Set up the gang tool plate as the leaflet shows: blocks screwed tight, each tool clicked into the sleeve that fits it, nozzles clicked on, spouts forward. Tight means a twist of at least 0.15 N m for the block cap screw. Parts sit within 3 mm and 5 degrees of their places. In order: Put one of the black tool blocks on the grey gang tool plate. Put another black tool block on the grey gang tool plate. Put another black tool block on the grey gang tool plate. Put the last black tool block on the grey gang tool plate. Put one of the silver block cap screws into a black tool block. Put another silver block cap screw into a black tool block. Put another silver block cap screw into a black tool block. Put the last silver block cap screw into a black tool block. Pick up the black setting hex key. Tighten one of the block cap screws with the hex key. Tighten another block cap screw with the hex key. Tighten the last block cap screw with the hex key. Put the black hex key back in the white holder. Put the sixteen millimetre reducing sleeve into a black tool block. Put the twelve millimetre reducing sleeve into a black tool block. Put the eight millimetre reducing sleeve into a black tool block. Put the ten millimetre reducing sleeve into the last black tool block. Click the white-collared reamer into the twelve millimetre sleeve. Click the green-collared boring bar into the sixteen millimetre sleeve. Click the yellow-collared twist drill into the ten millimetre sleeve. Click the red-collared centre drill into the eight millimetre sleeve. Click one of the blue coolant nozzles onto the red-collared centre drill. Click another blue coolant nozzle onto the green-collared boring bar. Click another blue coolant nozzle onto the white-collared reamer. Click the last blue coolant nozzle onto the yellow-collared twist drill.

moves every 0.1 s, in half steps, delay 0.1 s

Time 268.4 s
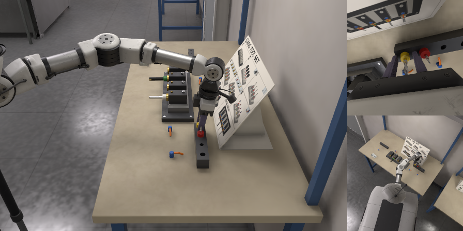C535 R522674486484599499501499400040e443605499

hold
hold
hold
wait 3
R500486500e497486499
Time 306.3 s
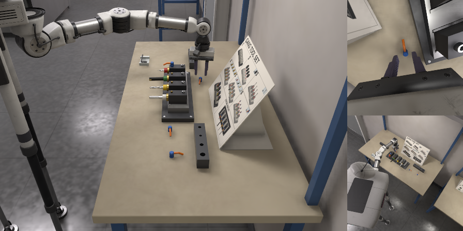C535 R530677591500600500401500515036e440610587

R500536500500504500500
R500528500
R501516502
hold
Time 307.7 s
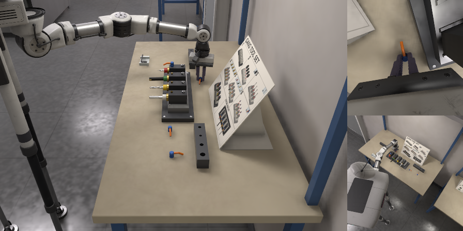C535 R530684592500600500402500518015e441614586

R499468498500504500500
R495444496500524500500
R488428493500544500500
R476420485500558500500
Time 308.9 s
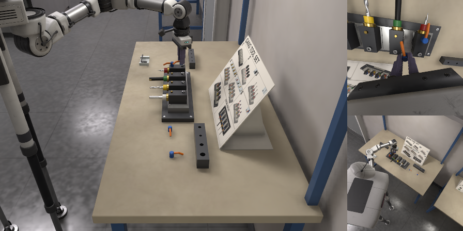C535 R503652572500600501475499597015e419591606

R457516466498540501500
R475518480498526501500
R489516490498514501500
R495512496498506501500
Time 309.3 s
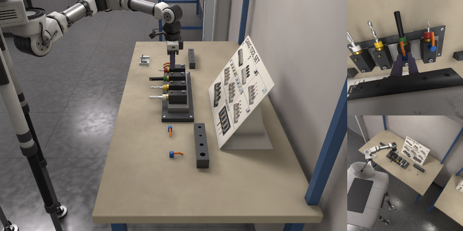C535 R497655567500600500497500600015e417593609

hold
hold
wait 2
R500504500500502500500
R498508501
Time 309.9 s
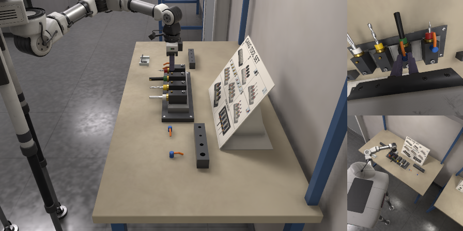C535 R496656567500600500498500600015e417593609

R498510501
R500510500
R502510499
R503508501
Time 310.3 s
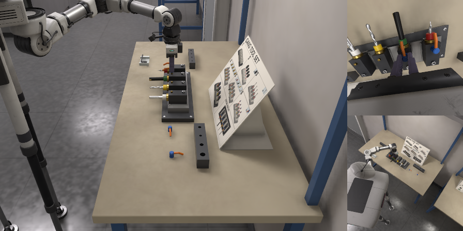C535 R496659567500600500498500600015e417594609

R501508502
R500508500
R500510500
R500510500
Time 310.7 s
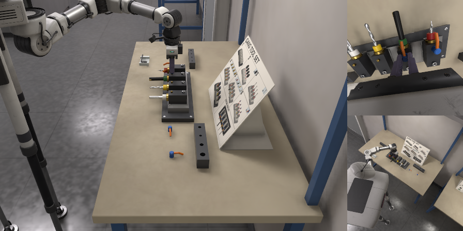C535 R496660567500600500498500600015e417595609

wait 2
R500514500
R500518500
R500520500
R500520500
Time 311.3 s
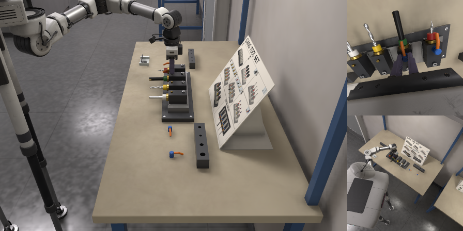C535 R496660567500600500498500600015e417596609

hold
hold
R500504500
R500498500
R500496500
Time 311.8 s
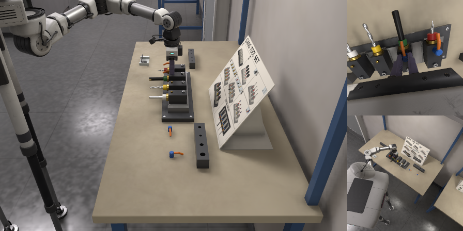C535 R496661567500600500498500600015e417596609

R500496500499500498500
hold
hold
R500496500500500500517
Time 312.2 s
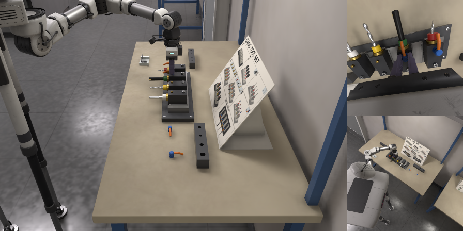C535 R496661567500600499498501600015e417596610

hold
hold
hold
hold
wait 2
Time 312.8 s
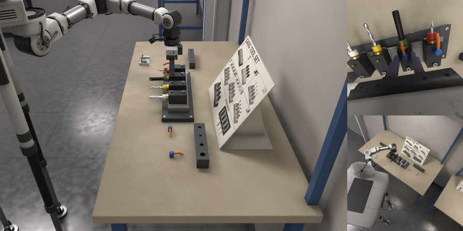C535 R496661567500600499498501600032e417595610

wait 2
R502484499
R502466496500500500504
R501446483
R501436464
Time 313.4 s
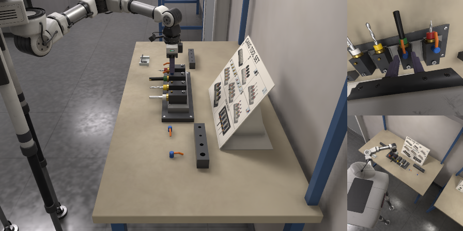C535 R497656566500600499498501600032e417592608

R503446430
R504464398501498502500
R503482382
R502494380500498500500
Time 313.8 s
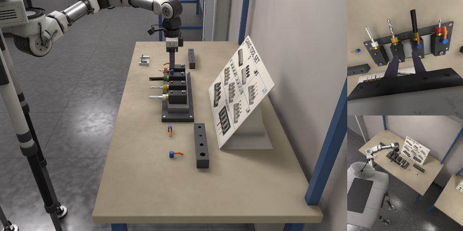C535 R497645549500600500497500600036e425587600

R502504380
R502510380500498500500
R504516379
R502520380500498500500
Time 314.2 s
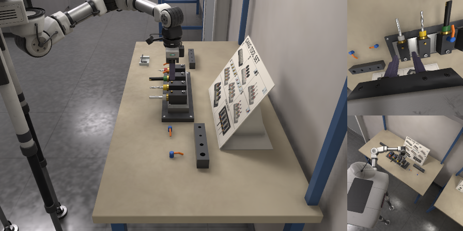C535 R497646522500600500496500600036e437587586

R502524380
R502526380499498498500
R501532383
R502536385
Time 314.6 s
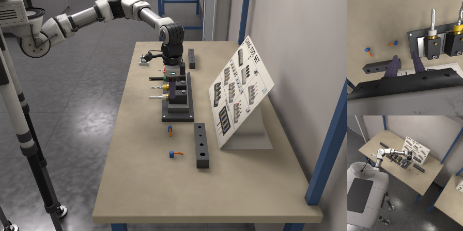C535 R497652496500600500494500600036e448590567

R502540387500498500500
R500544388
R502552395
R502558406499498498500
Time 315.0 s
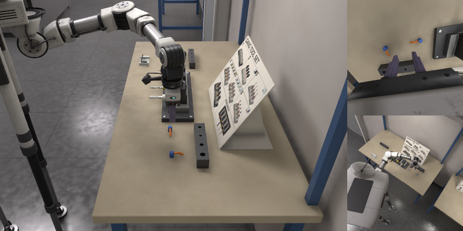C535 R497661471499600501493499600036e454597546

R502560428
R500554452
R501540476
R501526490
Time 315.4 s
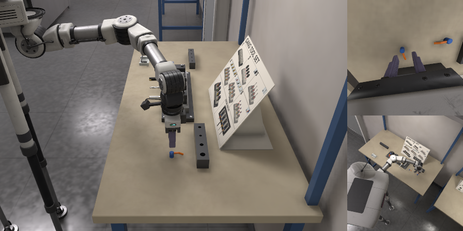C535 R497673457499600501492499600036e455604535

R501514497
hold
hold
hold
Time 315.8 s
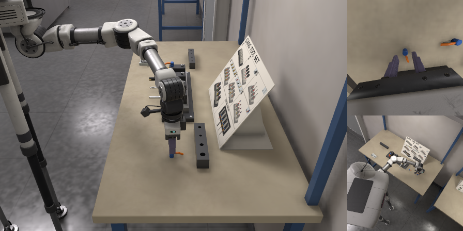C535 R497676456500600500492500600036e455605535

hold
R500508500500496500500
R500518500500492500500
R500530500500494500500
R500534500500496500500
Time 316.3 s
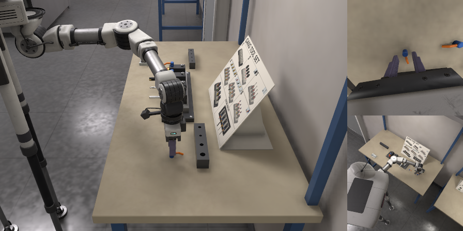C535 R497680456500600500489500599036e456606535

R500528500
R502516499
R500508500
hold
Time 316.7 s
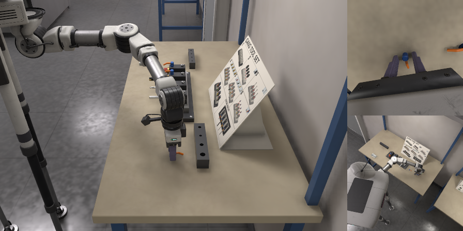C535 R497684456500600500488500599036e456609534

hold
R501500502500500500464
hold
hold
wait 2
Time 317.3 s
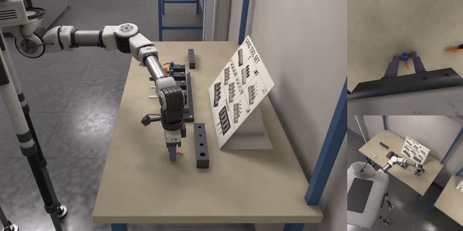C535 R497684456500600500488500599023e456609534

hold
hold
hold
R500484500500498500500
R500468500500494500500
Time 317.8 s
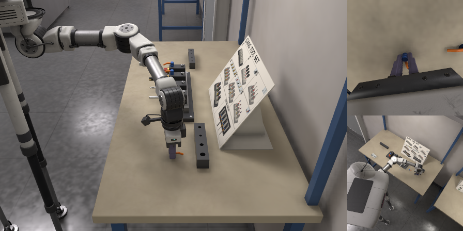C535 R497684456500600500488500599015e456608534

R500460507500476500500e498470508
R499458517500456500500
R500456531500442500500
R501458542500436500500
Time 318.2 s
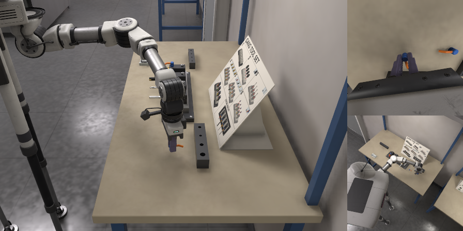C535 R497675459500600500464500593015e455601538

R499462550500432500500
R498464553500430500500
R498468556500430500500
R499472558500432500500
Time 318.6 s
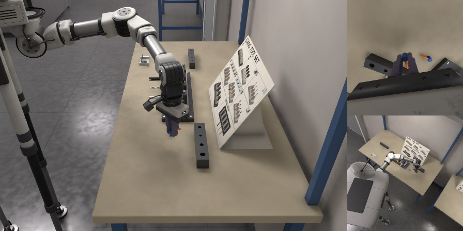C535 R497666470500600500423500563015e453594549

R499474558500432500500
R498476560500432500500
R498478560500432500500
R498480560500430500500
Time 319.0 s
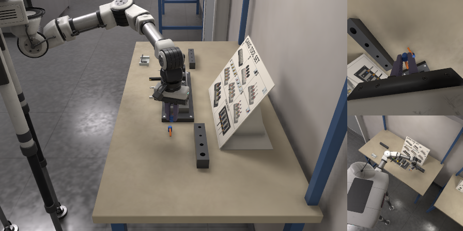C535 R497661483500600500401500516015e449588561

R498482560500430500500e476468541
R498482560500432500500e475468539
R498484560500432500500e477486546
R499486562498432501500e479502549
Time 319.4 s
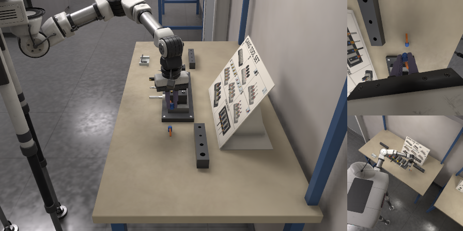C535 R497657496501600500407501464015e444583570

R499488562499432503500e476496544
R499488562501430502500e476498544
R499490562502430499500e477508546
R499494562500432500500
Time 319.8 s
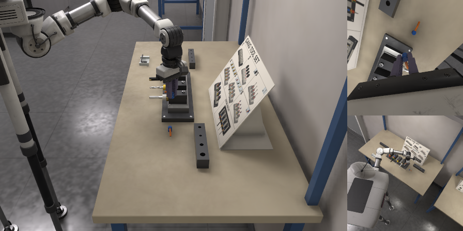C535 R497654510500600499438500422015e439583581

R498498560500434500500
R499502558500438500500e475498535
R498508546500446500500e484520534
R498514534500458500500e490522525
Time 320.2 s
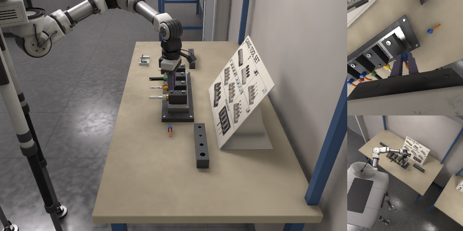C535 R497654523500600499482499402015e434584589

R500516522501472502500e493508512
R501512509500482500500e498502504
R501506502
hold
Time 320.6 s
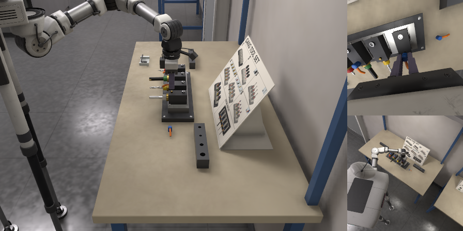C535 R497657527500600499501499400015e433585590

hold
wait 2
R497504499
R497510499
R497512499
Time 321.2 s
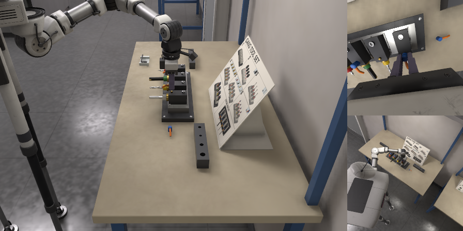C535 R496658527500600499501499400015e433586591

R500510500
R498508501500498500500
R498508501
R498508501
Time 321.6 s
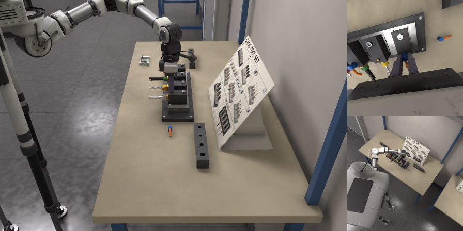C535 R496660527500600499502499400015e433587591

R498510501
R500512500
R500512500
R500512500
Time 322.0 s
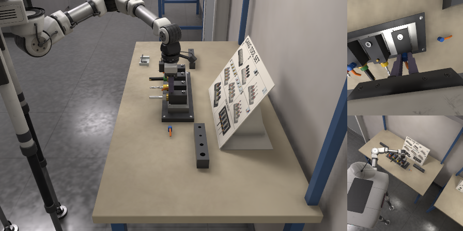C535 R496660527501600499502499400015e433587591

hold
hold
R500514500
R500520500
R500522500
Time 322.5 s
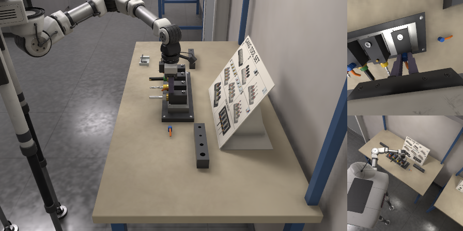C535 R496661527501600499502499400015e434587591

R500520500
hold
hold
R500508500
R500500500
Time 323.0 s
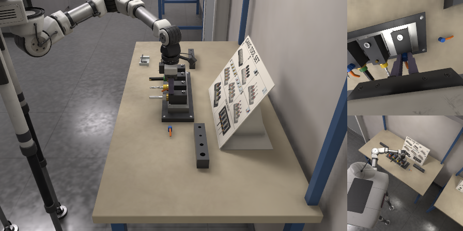C535 R496662527501600499502499400015e434588591

R499498498
hold
hold
R500498500500500500517
hold
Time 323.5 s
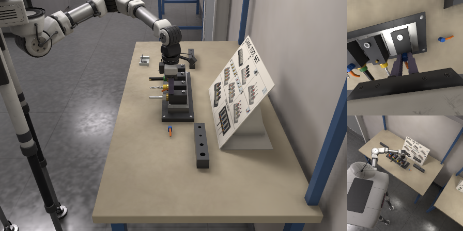C535 R496662527500600499502499400015e434587591

hold
hold
hold
hold
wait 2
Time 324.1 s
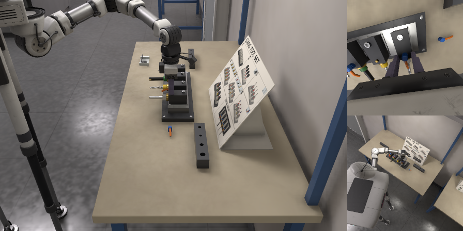C535 R496661527500600499502499400032e434587591

R500486500
R500470500500502500504
R500460496500512500500
R501458487500522500500
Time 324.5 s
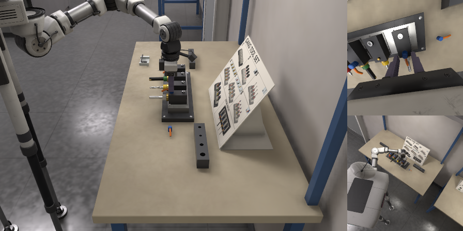C535 R496656526500600499498499400032e433585591

R502472466500540500500
R500488443500556500500
R499506432501564502500
R498520430501566502500
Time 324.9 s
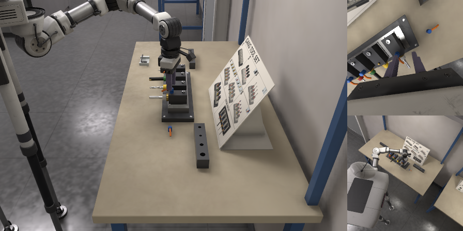C535 R496652516500600499461499408036e438586584

R499530435500566500500
R500536436499566498500
R500542441500566500500
R499546446500566500500
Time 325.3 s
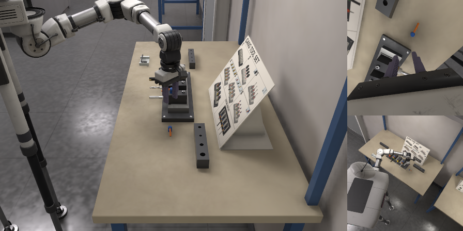C535 R495660502500600500421500439036e445592576

R499550453500564500500
R498554463500560500500
R499550477500550500500
R500540486500540500500
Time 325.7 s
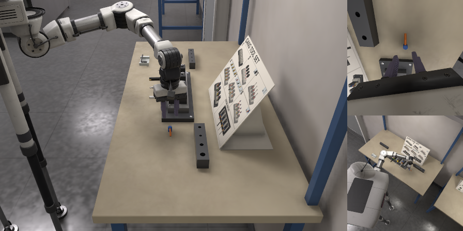C535 R495672494499600500402500479036e449600569

R500528493499526498500
R501518497499516498500
R500508500500508500500
hold
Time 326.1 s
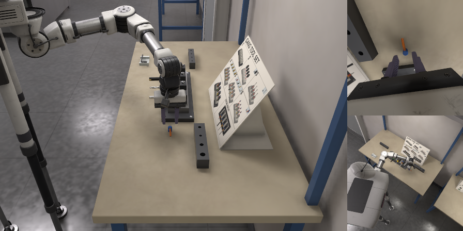C535 R495676493500600500400500494036e449602569

hold
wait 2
R498508501
R498520501500498500500
R500530500
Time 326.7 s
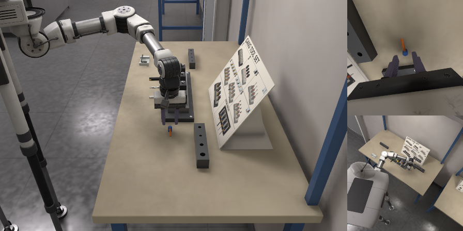C535 R495678493500600500400500493036e449603569

R500532500
R500526500
R500518500
R500508500
